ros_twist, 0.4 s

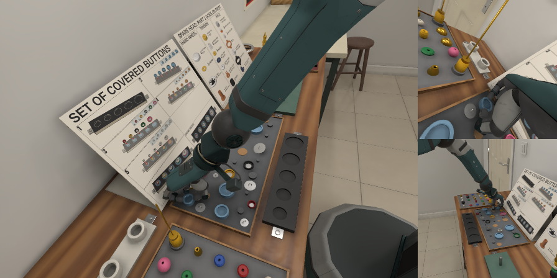R 520 506 8, 2 2 -100, 69 72 3, 13, tips 18 26 106, 17 65 108, 6 44 69. Camera 253 643 474, 55 -49 -68, -74 -67 -12

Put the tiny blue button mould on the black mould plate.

twist: {linear: {x: -0.004, y: -0.003, z: 0.037}, angular: {x: 0.00, y: 0.00, z: 0.00}}
gripper: {position: 0.011}
thumb: {thumb_x: 0.000, thumb_y: 0.000, thumb_z: 0.000}
index: {index_x: 0.000, index_y: 0.000, index_z: 0.000}
middle: {middle_x: 0.000, middle_y: 0.000, middle_z: -0.007}
